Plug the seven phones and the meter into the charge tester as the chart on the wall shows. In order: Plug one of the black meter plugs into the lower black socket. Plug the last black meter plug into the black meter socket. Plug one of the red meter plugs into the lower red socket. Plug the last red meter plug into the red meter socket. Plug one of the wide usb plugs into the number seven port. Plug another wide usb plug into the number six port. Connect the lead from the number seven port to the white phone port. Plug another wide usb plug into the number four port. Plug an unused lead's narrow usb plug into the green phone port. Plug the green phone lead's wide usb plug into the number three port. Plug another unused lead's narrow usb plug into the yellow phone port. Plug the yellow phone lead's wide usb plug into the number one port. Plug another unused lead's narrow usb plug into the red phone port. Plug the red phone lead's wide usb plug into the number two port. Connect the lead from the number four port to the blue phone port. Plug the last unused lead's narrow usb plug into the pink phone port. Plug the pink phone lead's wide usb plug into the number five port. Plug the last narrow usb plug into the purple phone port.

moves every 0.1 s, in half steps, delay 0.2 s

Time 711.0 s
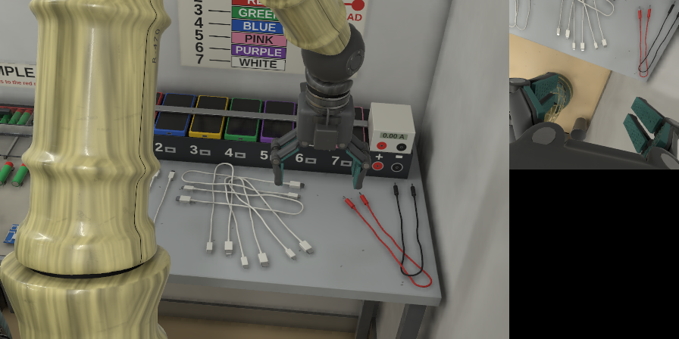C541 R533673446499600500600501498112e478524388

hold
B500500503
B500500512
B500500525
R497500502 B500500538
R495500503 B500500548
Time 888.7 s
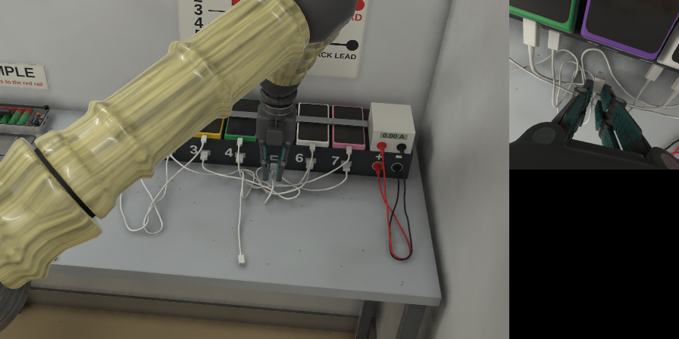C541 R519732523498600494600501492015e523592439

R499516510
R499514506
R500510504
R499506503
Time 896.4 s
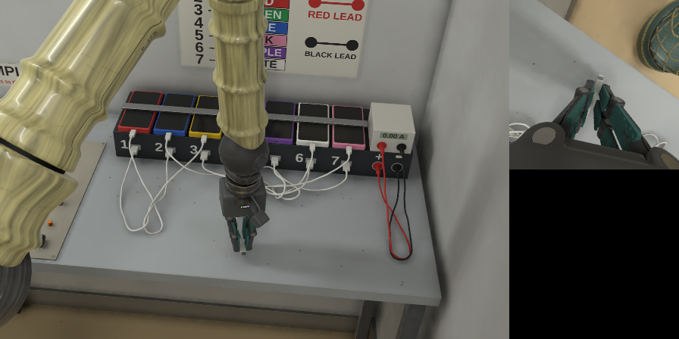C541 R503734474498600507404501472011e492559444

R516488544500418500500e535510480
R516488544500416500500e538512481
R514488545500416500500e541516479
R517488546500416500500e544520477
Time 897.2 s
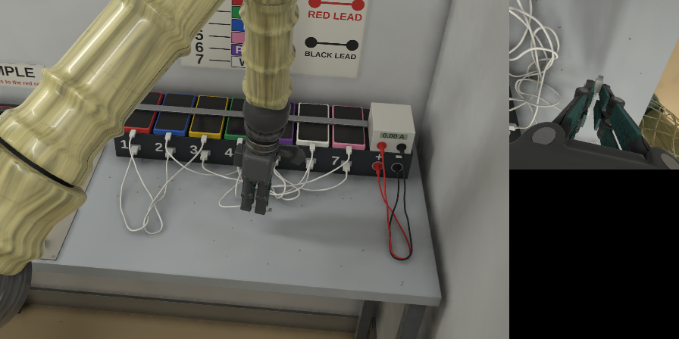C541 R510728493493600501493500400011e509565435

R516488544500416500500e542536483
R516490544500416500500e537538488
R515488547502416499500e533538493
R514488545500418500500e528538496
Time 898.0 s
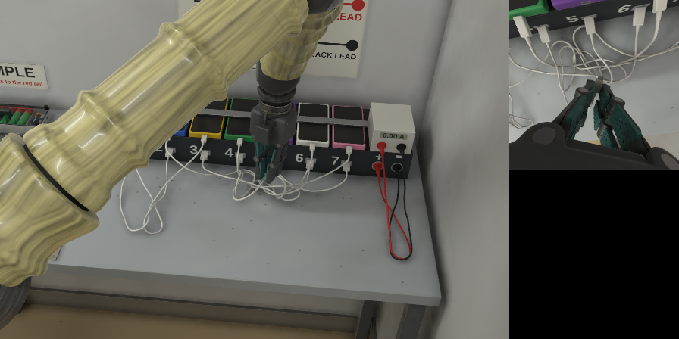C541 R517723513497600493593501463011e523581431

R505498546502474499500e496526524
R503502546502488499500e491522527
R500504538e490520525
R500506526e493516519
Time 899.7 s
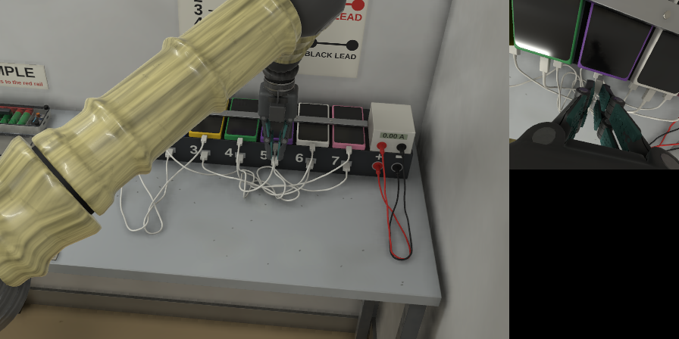C541 R520723531499600492600500492011e520591441

R500500514
R501502516
R500502519
hold
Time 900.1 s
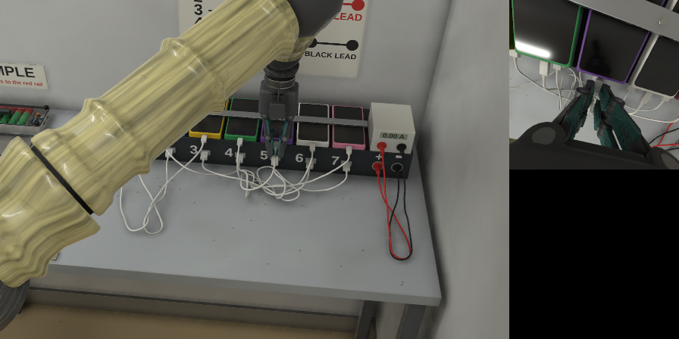C541 R520723532499600491600500492011e519592442

hold
R499500503
R499500498
R499500498
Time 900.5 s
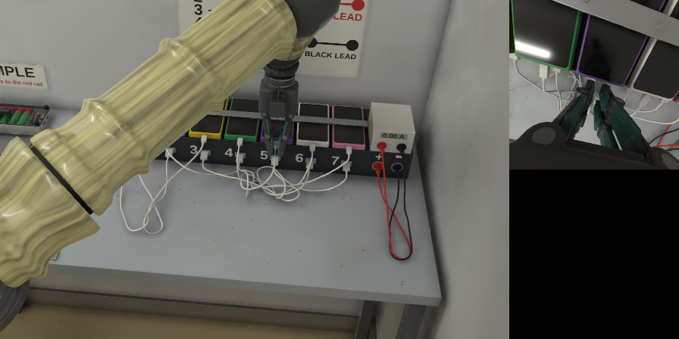C541 R521723533499600491600500492011e519592442

R499500498
R497500499
hold
R497500499498500501512
hold
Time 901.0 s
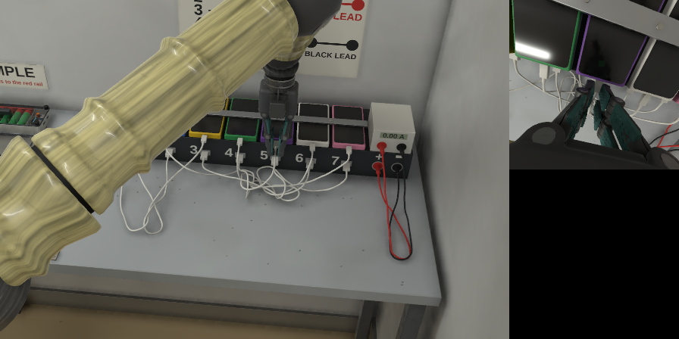C541 R521723533499600492600500492011e519592442

R500498500500500500500
R500490500e506498491
R503482498
R517474494
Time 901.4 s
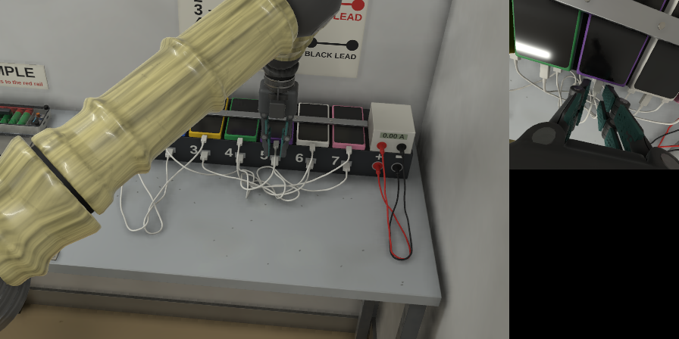C541 R520723533499600492600500492023e520592441

R534470490503500501500
R558476487504500500500
R577488487504500500500
R572506490504500500500e529520475
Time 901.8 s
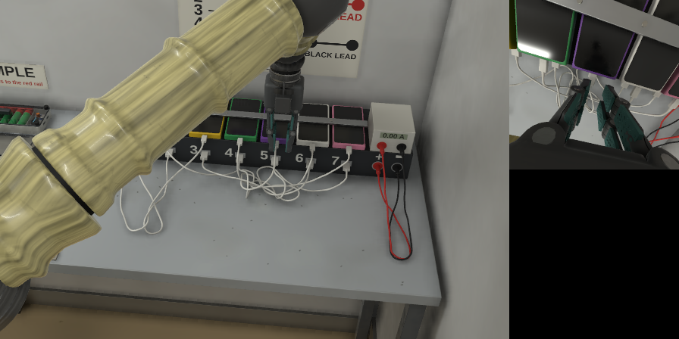C541 R526718531499600493600501492023e523590436

R555522494e525530484
R529536498502500499500e513530499
R510544501
R499548503
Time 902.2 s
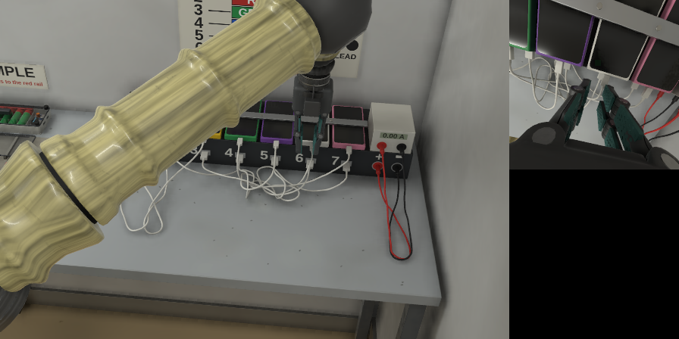C541 R540720529499600496600501492023e528595433

R498550501
R498548501
R501542502
R499530503
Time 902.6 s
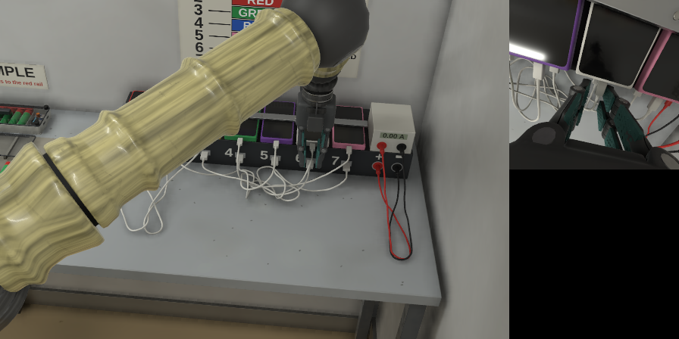C541 R540731529499600496600500492023e528602437

R497518499
R497508499
hold
hold
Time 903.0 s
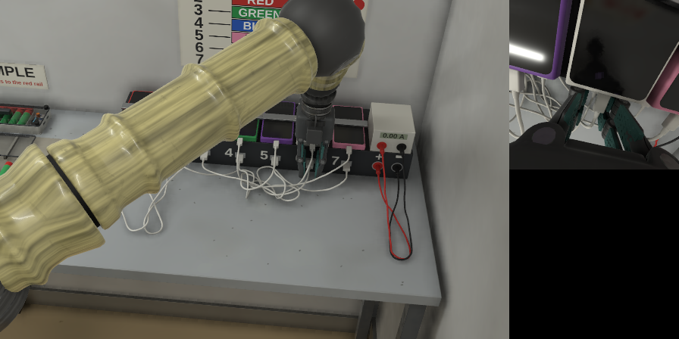C541 R541737530499600496600500492023e527605438

R498498501500500500477
hold
hold
hold
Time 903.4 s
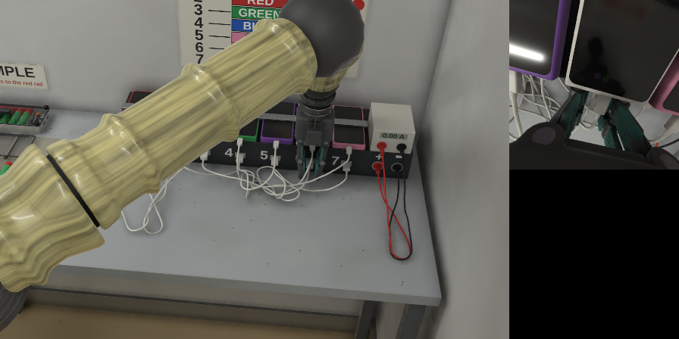C541 R541737530499600496600500492015e527605439

hold
hold
R499498503503498501500
R503496508506496501500
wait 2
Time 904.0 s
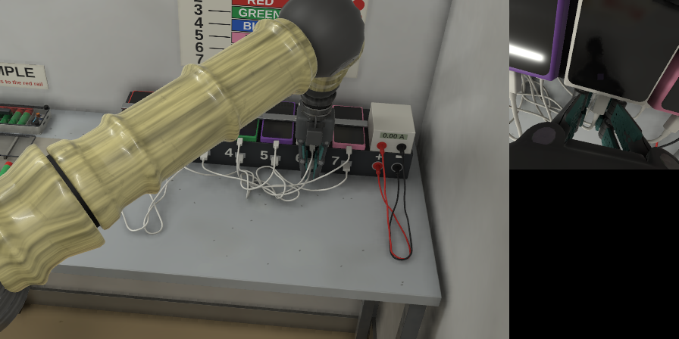C541 R541737530499600497600501492015e528605438

R499496503
R499496498504500500500
R500496496
hold
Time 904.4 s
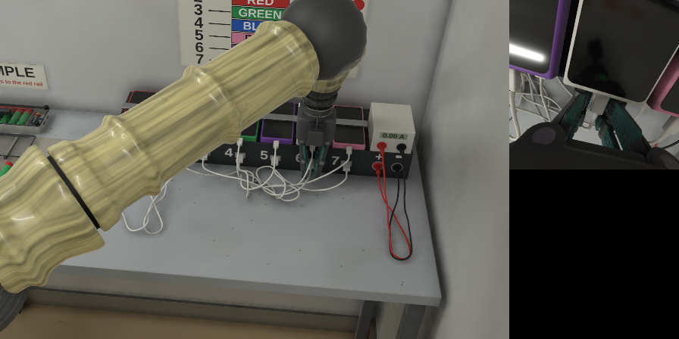C541 R541737530499600498600501493014e528605437

hold
R497498499500500500512
R498498501
R500490500
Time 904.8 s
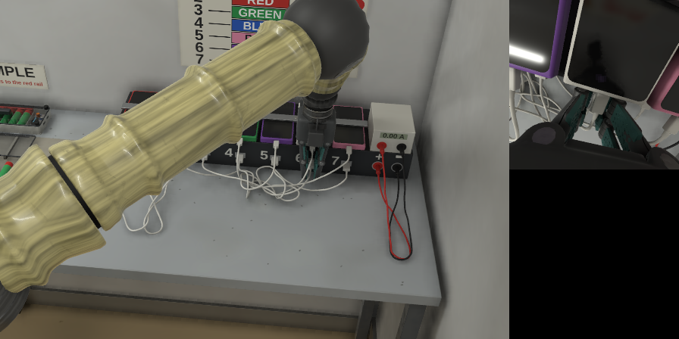C541 R541737530499600499600501494015e528604437

R499480498
R499462498e505480485
R498446497e506472480
R500436496e504462476
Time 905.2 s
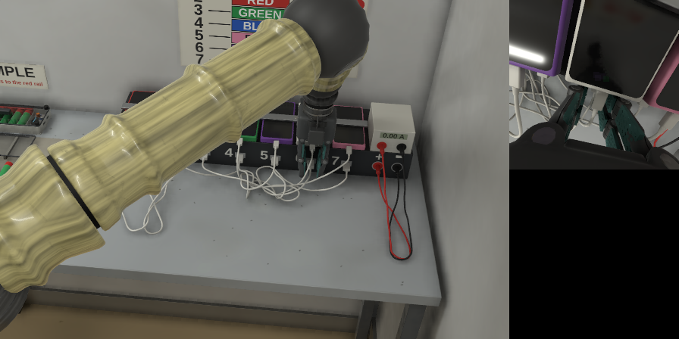C541 R541734530499600499600501494027e529602435

R496434490500500500508e501456476
R496440472e506452465
R494448449500500500524e515450448
R495458421500502500500e522446430
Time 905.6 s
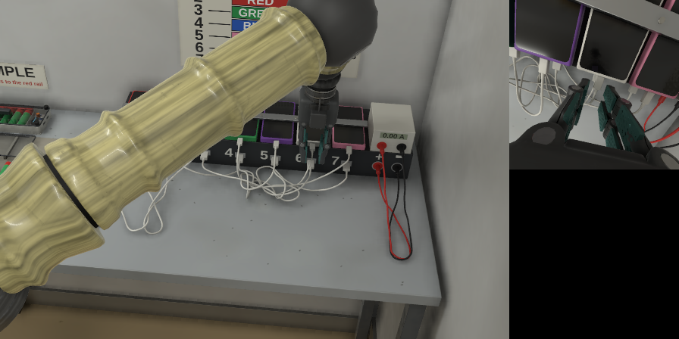C541 R541721528499600500600501494027e530592429

R491466399500502500538e523444417
R491472395e521448413
R490476402498502501540e518458420
R492482427e514472439
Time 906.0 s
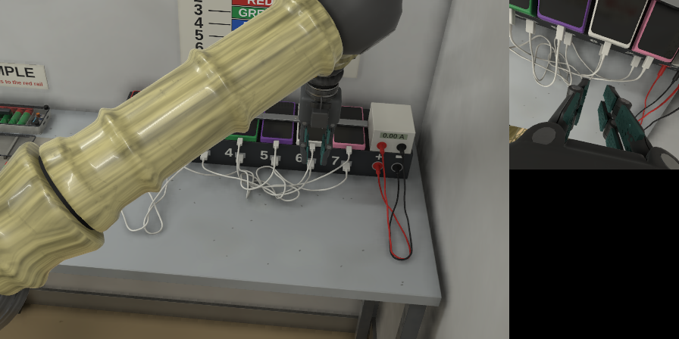C541 R540713510499600501600501493039e535580412

R495490454e507484462
R498496478e504494483
hold
hold
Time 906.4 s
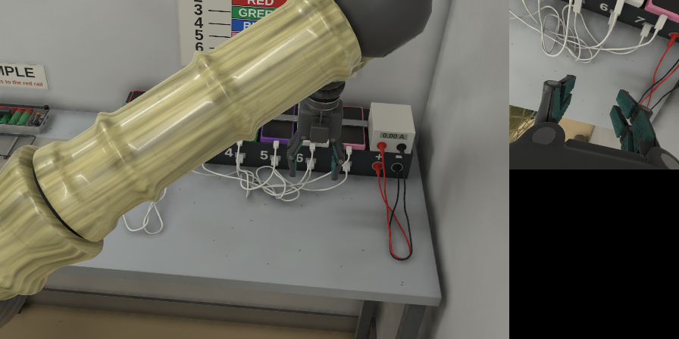C541 R538709496499600500600501492070e537576402

hold
hold
hold
hold
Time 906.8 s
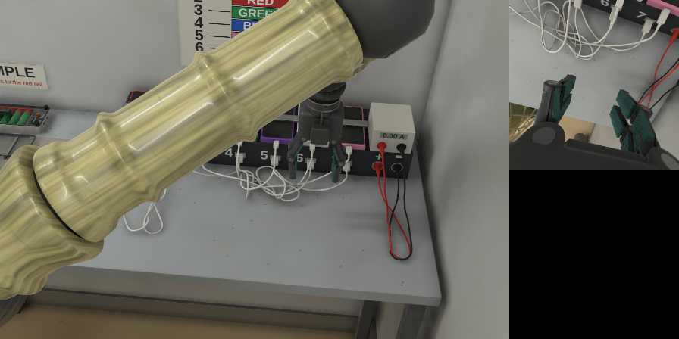C541 R538709496499600500600501492070e537576402

hold
hold
hold
hold
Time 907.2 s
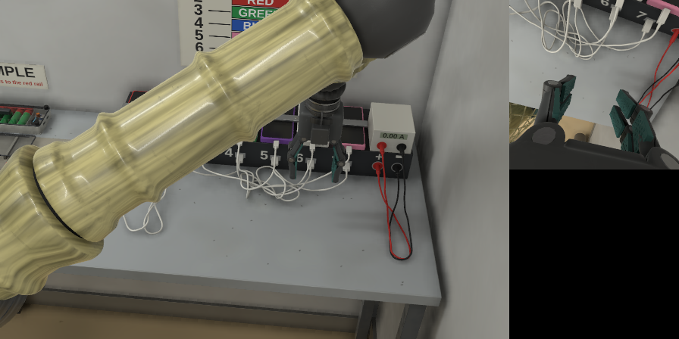C541 R538709496499600500600501492070e537576402

hold
hold
hold
hold
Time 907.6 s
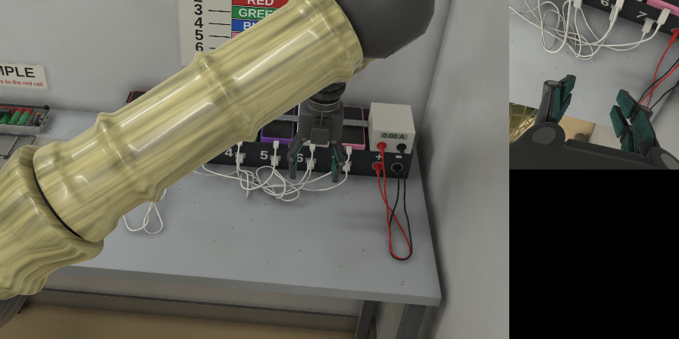C541 R538709496499600500600501492070e537576402

done
